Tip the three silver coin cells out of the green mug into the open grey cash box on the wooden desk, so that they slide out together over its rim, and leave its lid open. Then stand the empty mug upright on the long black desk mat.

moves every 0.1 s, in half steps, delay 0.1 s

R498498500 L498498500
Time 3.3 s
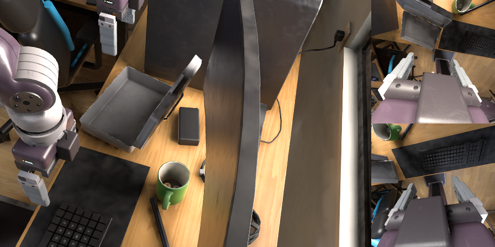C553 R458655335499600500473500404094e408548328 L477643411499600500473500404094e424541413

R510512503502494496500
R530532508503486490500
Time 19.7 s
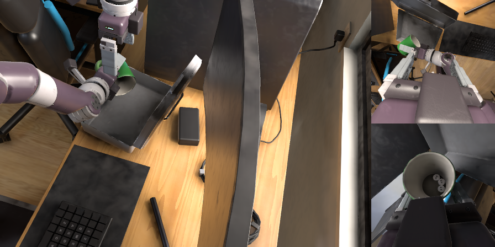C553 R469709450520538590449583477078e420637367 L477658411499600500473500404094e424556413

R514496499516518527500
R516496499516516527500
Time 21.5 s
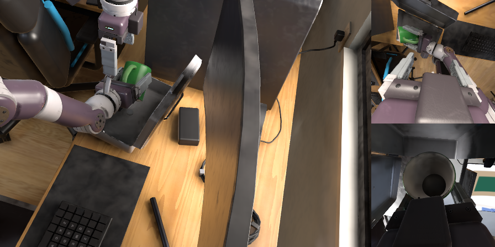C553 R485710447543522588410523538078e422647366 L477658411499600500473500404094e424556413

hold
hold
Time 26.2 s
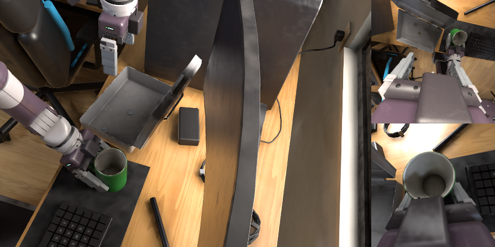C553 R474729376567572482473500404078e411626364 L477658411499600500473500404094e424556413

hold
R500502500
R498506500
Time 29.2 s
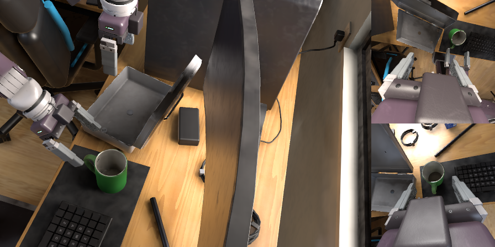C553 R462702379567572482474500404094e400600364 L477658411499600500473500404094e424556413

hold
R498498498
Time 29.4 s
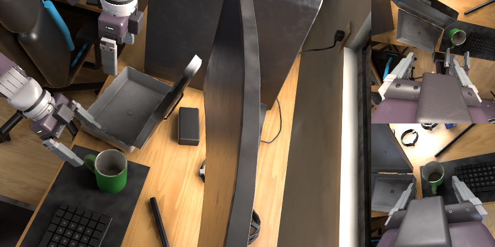C553 R462702379567572481474500404094e400600364 L477658411499600500473500404094e424556413

hold
hold
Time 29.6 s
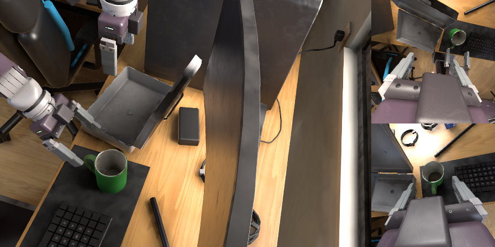C553 R462702379567572481474500404094e400600364 L477658411499600500473500404094e424556413

hold
hold
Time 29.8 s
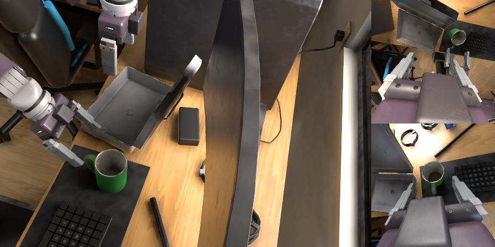C553 R462702379567572481474500404094e400600364 L477658411499600500473500404094e424556413

hold
hold
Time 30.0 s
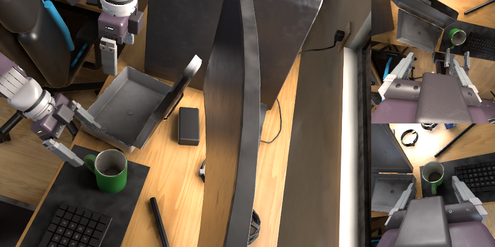C553 R462702379567572481474500404094e400600364 L477658411499600500473500404094e424556413

done
